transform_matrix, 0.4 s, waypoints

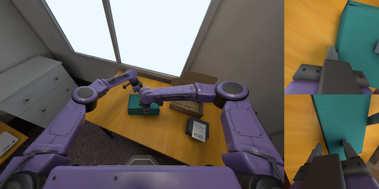R 477 -26 856, 22 -1 -98, 98 -2 22, 70. L 634 11 828, -1 -34 -94, -100 1 0, 0. Base. Head 0 52. Camera 125 0 1458, 62 0 -79, 0 -100 0
right matrix: 0.023 0.975 0.219 0.477 1.000 -0.022 -0.008 -0.026 -0.003 0.219 -0.976 0.856; gripper: 0.070
left matrix: -0.010 -1.000 -0.007 0.634 -0.939 0.012 -0.343 0.011 0.343 0.003 -0.939 0.828; gripper: 0.000
base: 0.000 0.000 0.000
head: 0.002 0.906

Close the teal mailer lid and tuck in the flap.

right matrix: 0.023 0.978 0.205 0.474 1.000 -0.022 -0.011 -0.026 -0.006 0.206 -0.979 0.832
left matrix: -0.010 -1.000 -0.006 0.634 -0.939 0.011 -0.342 0.011 0.342 0.003 -0.940 0.829
